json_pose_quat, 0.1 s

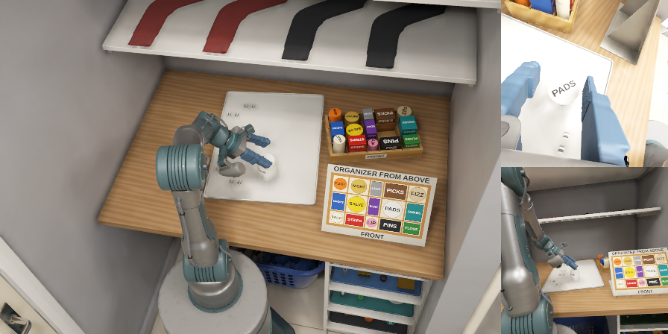R 400 -73 112, 18 -67 -72, -96 -26 0, 69. Base. Camera -626 -467 1526, 56 25 -79, 29 -95 -9
{"arm": {"position": [0.400, -0.073, 0.112], "rotation": [0.227, 0.737, -0.563, 0.298], "gripper": 0.069}, "base": [0.000, 0.000, 0.000]}

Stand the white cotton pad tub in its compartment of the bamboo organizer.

{"arm": {"position": [0.400, -0.073, 0.096]}}
